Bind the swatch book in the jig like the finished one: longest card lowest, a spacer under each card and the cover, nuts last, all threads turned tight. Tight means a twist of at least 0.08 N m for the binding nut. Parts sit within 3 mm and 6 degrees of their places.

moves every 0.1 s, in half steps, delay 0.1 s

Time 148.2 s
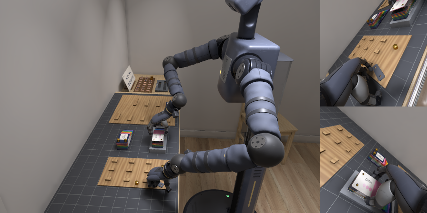C529 R500680510500600500400500506055t515512625i523583626m506582625r490541561l479540554e517608586 L501696433500600500582500443041t515491617i515415618m506456574r490460566l479461559e575605381

L502496507
L501492504
L499490508
L496492513
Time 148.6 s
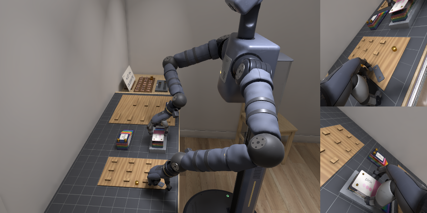C529 R500680510500600500400500506055t515512625i523583626m506582625r490541561l479540554e517608586 L502695435500600500582500443041t515491617i515415618m506456574r490460566l479461559e576605381

R500500500 L493496521
L492498525
L493502521
L495504515
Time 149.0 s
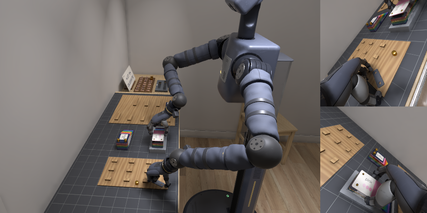C529 R500680510500600500400500506055t515512625i523583626m506582625r490541561l479540554e517608586 L501694439500600500582500443041t515491617i515415618m506456574r490460566l479461559e575607382

hold
hold
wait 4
L501500498
hold
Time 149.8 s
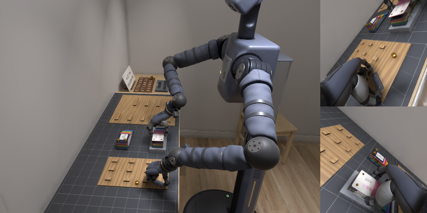C529 R500680510500600500400500506055t515512625i523583626m506582625r490541561l479540554e517608586 L500695441500600500582500443041t515491617i515415618m506456574r490460566l479461559e574609383

hold
hold
R500502500 L501498503497494501500
R500504500501500503500 L501498503497492501500
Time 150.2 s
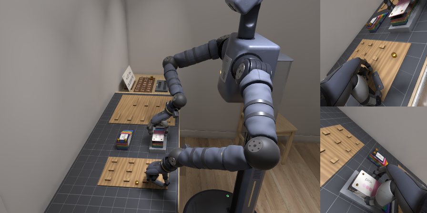C529 R500680510500600500400500506055t515512625i523583626m506582625r490541561l479540554e517608586 L500695440500600500583500444041t515491617i515415618m506456574r490460566l479461559e574609383

R502506501 L501500503500494500500
R502508501500500500500 L500504500
R500508500 L500510500
L500514500
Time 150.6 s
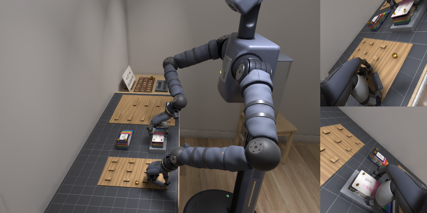C529 R500682510500600500400500506055t515512625i523583626m506582625r490541561l479540554e517609586 L500695441500600499585500447041t515491617i515415618m506456574r490460566l479461559e575610383

L502514501
L502512501
L502514501
hold
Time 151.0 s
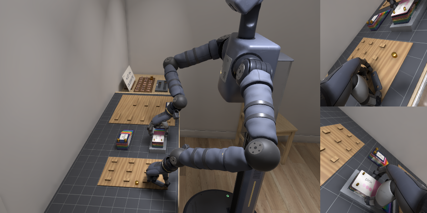C529 R500682510499600500400499506055t515512625i523583626m506582625r490541561l479540554e517609586 L500696441500600499585500447041t514492617i515415618m506456574r490460566l479461559e575611384

hold
R497500501 Lt501500501
R497500501 Lt501498497i500504494
R498504499 Lt501495493i501505493
R496508499 Lt501495493i501505493
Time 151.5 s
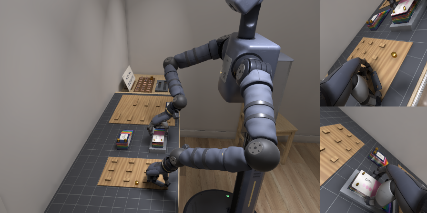C529 R500682510499600500400499506055t515512625i523582626m506582625r490541561l479540554e517609586 L500697441500600499585499447039t514491615i515418615m506456574r490460566l479461559e575611384

R498506499501500498500 Lt502495494i501503495
Lt500498501i500501500
Lt500498501i500502500m500500498r500500498l500499498
Lm500500497r500500497l500500497
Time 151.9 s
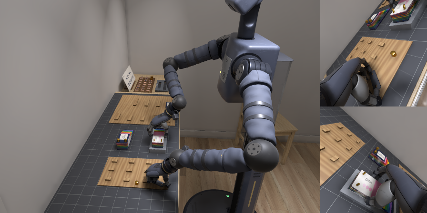C529 R500683510500600500400500506055t515512625i523582626m506582625r490541561l479540554e518610586 L500698441500600499585500447033t516486610i516421610m506456574r490460566l479461559e575612384

Lt500498499m500500497r500500497
Li500503499m500500497r500500497l500500498
Lm500500497l500499498
R500500500 Lt500497500m500500497r500499498
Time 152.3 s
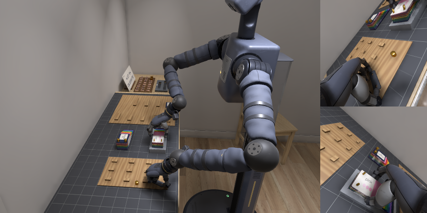C529 R500683510500600500400500506055t515512625i523582626m506582625r490541561l479540554e518610586 L500698441500600499585500447033t515486610i515421610m506456570r490460562l479461556e575612384

Ll500499499
hold
Rm500497500r500500499
Rt500502500i500499500m500499500 L500498500
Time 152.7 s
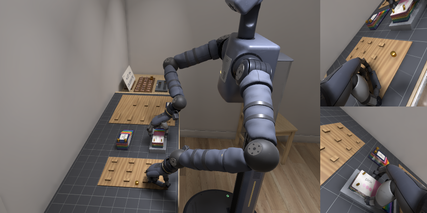C529 R500683510500600500400500506055t515512625i523582626m506582625r490541561l479540554e517610585 L500698441500600499585500447033t515486610i515421610m506456568r490459561l478460555e575612384

Rt500499500i500501500m500501500r500500501 L500494500
Rt500498500i500502500m500501500r500500501 L500490500
Rt500497500i500503500m500503500 L500486500
R501490503t500496500i500504500m500504500 L500480500
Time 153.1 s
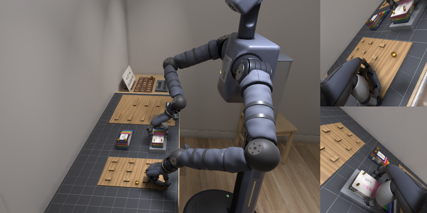C529 R500683510500600500400500506058t515510625i523584626m506583625r490541561l479540554e517610585 L500697441500600499585500447033t515486610i515421610m506456568r490459561l478460555e575611384

R501476509t500496500m500505500r500500501l500500502e494482511 L500476500
R505472529t500497500r500500502e496476530 L500474500
R511478556i500501500r500499503l500500503e505478554 L500470500
R514488583r500499503e518480580 L499476502
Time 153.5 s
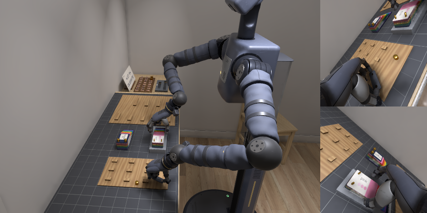C529 R501678514500600500400500506066t515506625i523587626m506588625r491541562l478540556e517607589 L500692441500600499585500447033t515486610i515421610m506456568r490459561l478460555e576608382

R517498601l500500502e530480594
R517502607r500500502e538478599
R519504606e545476597 L500500500
R519506606l501499501e556474599
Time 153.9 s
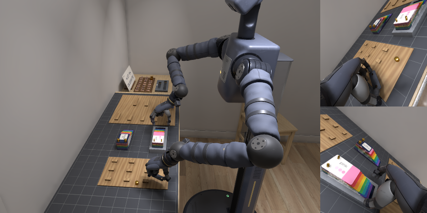C529 R504678536500600500400500506067t515506625i523588626m506588625r491540565l478540558e523602608 L500689441500600499585500447033t515486610i515421610m506456568r490459561l478460555e576606382

R519504606e566474594
R519504606e573470590
R519504608500502500500e581468584
R519506608e590468579
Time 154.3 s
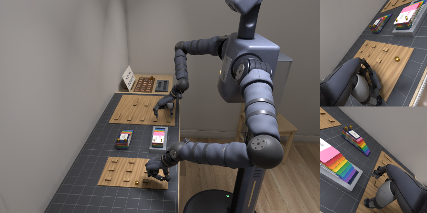C529 R508679560500600500400500506067t515506625i523588626m506588625r491540566l479539559e537596629 L500689441500600500585500447033t515486610i515421610m506456568r490459561l478460555e576606382

R518506605e606476575
R519504606e615478566
R519504608e613474553
R519504608e605468539
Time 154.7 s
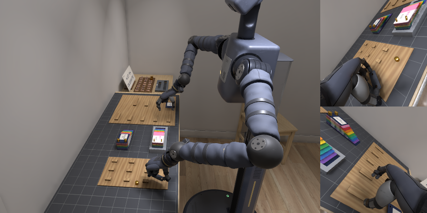C529 R512680584500600500400500507067t515506625i523588626m506588625r491540566l479539559e559590645 L500689441500600499585500447033t515486610i515421610m506456568r490459561l478460555e576606382

R519506608e604472529
R517508607500502500500
R519512608
R516518596
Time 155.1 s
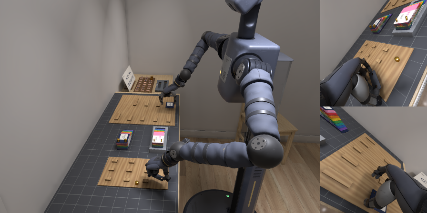C529 R516681607500600500400500507067t515506625i523588626m506588625r491540566l479539559e582584652 L500689441500600499585500447033t515486610i515421610m506456568r490459561l478460555e576606382

R513524580
R509526560
R508522540
R503514522
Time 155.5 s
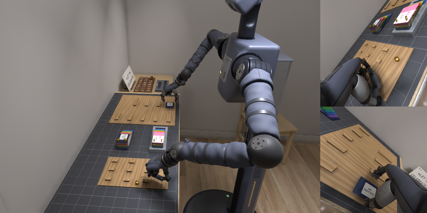C529 R519687624500600500400500507067t515506625i523588626m506588625r491540566l479539559e591582653 L500689441500600499585500447033t515486610i515421610m506456568r490459561l478460555e576606382

hold
R502500501
hold
R500500500
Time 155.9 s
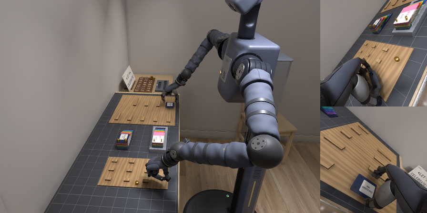C529 R519688626500600500400500507067t515506625i523588626m506588625r491540566l479539559e591582653 L500689441500600499585500447033t515486610i515421610m506456568r490459561l478460555e576606382

hold
R500502500 L501498503
R501512498 L500490513
R499520496 L499478527
R499524497 L500466544500492500500
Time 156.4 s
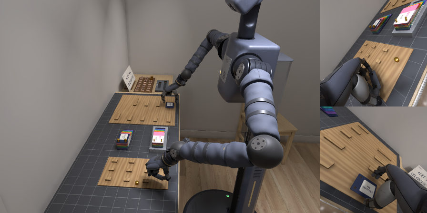C529 R519689625500600500400500507067t515506625i523588626m506588625r491540566l479539559e590582653 L500688442500600499585500447033t515486610i515421610m506456568r490459561l478460555e576607382

R500524500499500502500 L500460557500484500500
R502520501 L499460573500480500500
R500512500 L499466586500476500500
R500506500 L498478594500474500500e468584557
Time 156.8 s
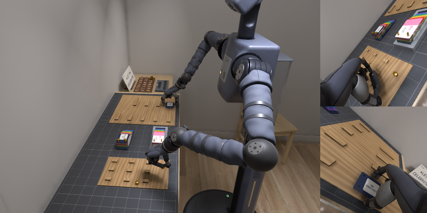C529 R519694625500600500400500507067t515506625i523588626m506588625r491540566l479539559e587584653 L500680454500600499590500456033t515486610i515421610m506456568r490459561l478460555e574613385

L499490599500474500500e463590572
L499498599500474500500e464592587
L501500597500474500500e466586596
L500500593500474500500e466574601
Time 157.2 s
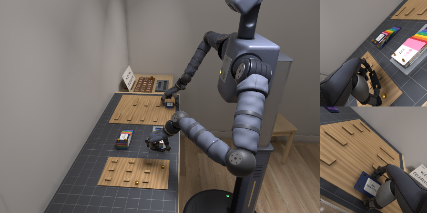C529 R519695625500600500400500507067t515506625i523588626m506588625r491540566l479539559e586585653 L499677476500600500597500474033t515486610i515421610m506456568r490459561l478460555e566633401

L500502587500478500500e471558598
L501508572500486500500e480540578
L499510552
L500510532
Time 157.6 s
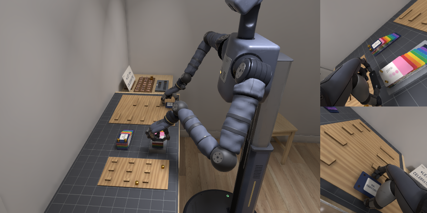C529 R519695625499600500400499507067t515506625i523588626m506588625r491540566l479539559e586585653 L499678495500600500600500490033t515486610i515421610m506456568r490459561l478460555e560646421

L501508517
L500504506500500500500
hold
hold
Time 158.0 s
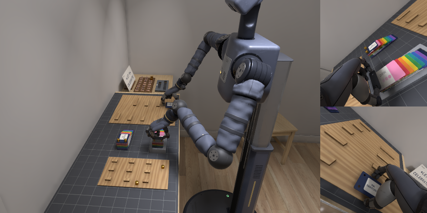C529 R519694625500600500400500507067t515506625i523588626m506588625r491540566l479539559e586585653 L499680499500600500600500491033t515486610i515421610m506456568r490459561l478460555e559648426

Rt500504500i500497500m500495500 L501502498
L501504498499498502500
Rm500495500 L501506498
Rt500503500i500497500m500496500 L500506500
Rt500504500i500497500 L500506500
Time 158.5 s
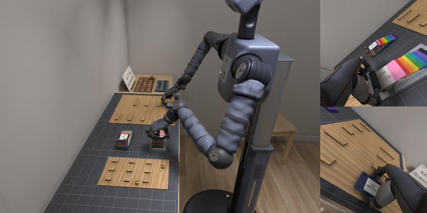C529 R519695625500600500400500507060t515509625i523585626m506583625r491540566l479539559e586585653 L499680499499600500600501492033t515486610i515421610m506456568r490459561l478460555e560648426

Ri500496500 L500506500
Rt500502500i500501500 L500504500
Rt500503499i500500499m500497499r499500498l500500498
Rt500505499i500499499m500496499r499500497
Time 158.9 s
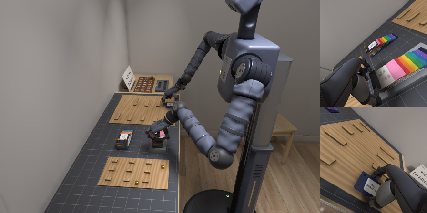C529 R519695625500600500400500507056t515511625i523582626m506582626r491540566l479539559e586585653 L499682499499600500600501492033t515486610i515421610m506456568r490459561l478460555e560648426

Ri500498500l500500497
R500498500t500505500i500498500m500495500r500500497
R500494500l500501498 L500502500501502498500
R500490500r500501498 L500504500
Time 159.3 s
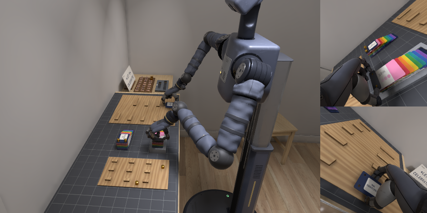C529 R519694625500600500400500507055t515512624i523582625m506581625r490540563l479539556e586585653 L499682499499600500600501492033t515486610i515421610m506456568r490459561l478460555e560648426

R500484500 L500506500
R500476500 L500508500
R500472500
R500472500
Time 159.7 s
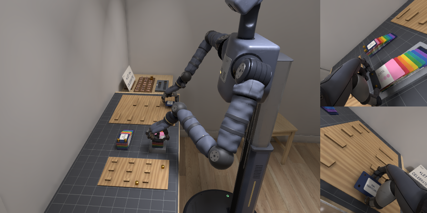C529 R519691625500600500400500507055t515511624i523581625m506580626r490541561l478540555e589583653 L499683499500600500600500491033t515486610i515421610m506456568r490459561l478460555e560648425

R500482500
hold
hold
hold
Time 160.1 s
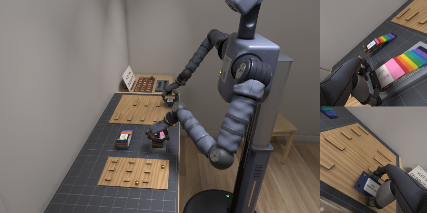C529 R519687625499600500400499507055t515511624i523581625m506580626r490541561l478540555e592582653 L499683499500600500600500491033t515486610i515421610m506456568r490459561l478460555e560648426

L500504500
L500506500
R501498498
L500502500
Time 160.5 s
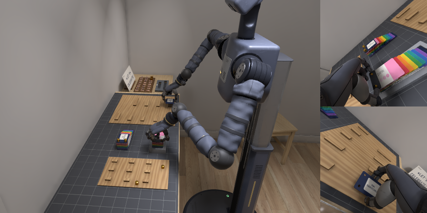C529 R519687625499600500400499507055t515511624i523581625m506580626r490541561l478540555e592582653 L499684499500600500600500491033t515486610i515421610m506456568r490459561l478460555e560648426

R500500500
hold
hold
R498490487 Lt500498500i500501500
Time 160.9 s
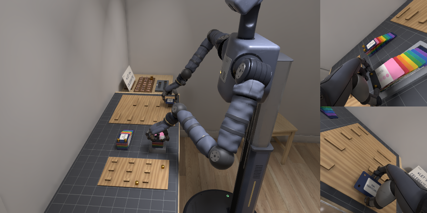C529 R519687625499600500400499507055t515511624i523581625m506580626r490541561l478540555e592582653 L499684499500600500600500491033t515486610i515421610m506456568r490459561l478460555e561648426

R495480471 Lt500501500i500501500
R492468455 L501500498t500501502i500498503
R490462442 L501498498t499503505i499497505
R487464424 L499484496t500504507i500496507m500500502r500500501l500500501
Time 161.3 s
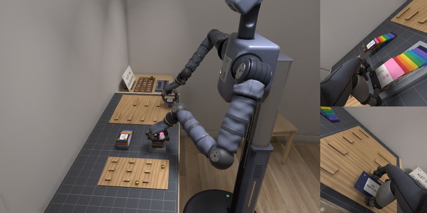C529 R518683619499600500400499507055t515511624i523581625m506580626r490541561l478540555e592581653 L499684499500600500600500491034t515487611i515421611m506456568r490459561l478460555e561648426

R484470410 L500470487i500496506m500500503r500500502l500500502
R482482401e426518494 L498466463t500502502i500497503m500500504r500501503
R481494399 L492468436m500500504r500501503l500500502
R479498398500498500500 L492476411m500500503r500500502
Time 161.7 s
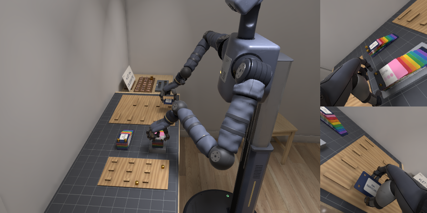C529 R515677601500600500400500507055t515511624i523581625m506580626r490541561l478540555e582584652 L499679496500600500600500491040t515491617i515415618m506456570r490459563l478460556e560647422

R484500396 L493484396500498500500m500500502r500500502l500500501e525450411
R484498398 L492486392l501501502e529438408
R483498399 L492484392m500500501
R483500399500498500500e400534439 L492484392
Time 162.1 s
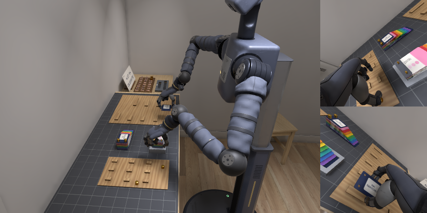C529 R511676578500600500400500507055t515511624i523581625m506580626r490541561l478540555e560592645 L497674474500600500600500492041t515491617i515415618m506456574r490460565l478460558e565636404

R483500399e405534430 L493486396
R481498399e413534425 L493488409500498500500
R483500399e422534419 L494488424
R483500399e430532413 L495492446
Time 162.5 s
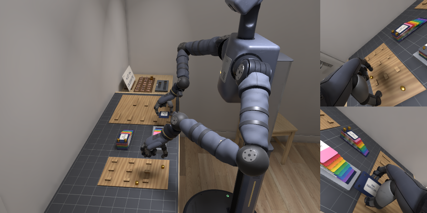C529 R507676556500600500400500506055t515511624i523581625m506580626r490541561l478540555e539599630 L496671452500600500600500492041t515491617i515415618m506456574r490460566l479461559e573620388

R482498401500498500500e439528410 L497496465
R482498401e448526409 L499498483
R482500401e455524407
R484502404e463520410
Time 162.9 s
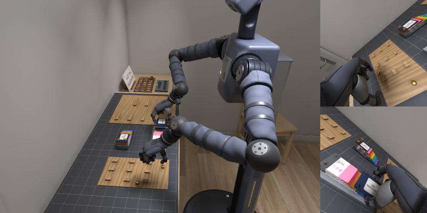C529 R504676533500600500400500505055t515511624i523581625m506580626r490541561l478540555e525606610 L495670443500600500600500493041t515491617i515415618m506456574r490460566l479461559e576612384

R486502411e472518415
R489506427e481516430
R491510444
R492508466
